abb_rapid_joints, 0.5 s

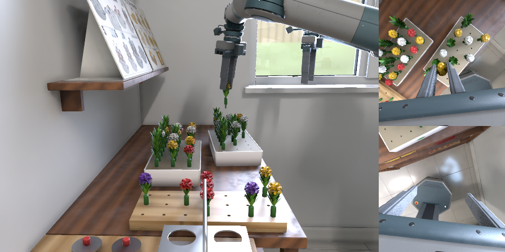R joints 107 28 -82 128 -69 93 -78, 412 -78 301, 0 0 -100, 0 -100 0, 128. L joints 110 33 -101 94 100 -83 46, 665 161 284, 14 -3 -99, -24 -97 0, 26. Torso joints 658. Base. Camera 201 1231 401, 49 -84 -23, -86 -50 -1
T_ROB_R: MoveAbsJ [107.2,28.1,-82.3,128.4,-68.8,92.9,-78.2], vmax, fine, tool0;
T_ROB_R: g_MoveTo 128.0;
T_ROB_L: MoveAbsJ [110.0,32.9,-100.5,94.4,100.4,-83.5,46.3], vmax, fine, tool0;
T_ROB_L: g_MoveTo 25.7;
Set_torso [658.2];
Set_base [0.0,0.0,0.0];

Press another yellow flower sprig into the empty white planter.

T_ROB_R: MoveAbsJ [107.2,28.0,-82.3,128.4,-68.8,92.8,-78.2], vmax, fine, tool0;
T_ROB_L: MoveAbsJ [104.3,22.7,-102.6,91.4,95.7,-77.7,54.0], vmax, fine, tool0;
T_ROB_L: g_MoveTo 22.9;
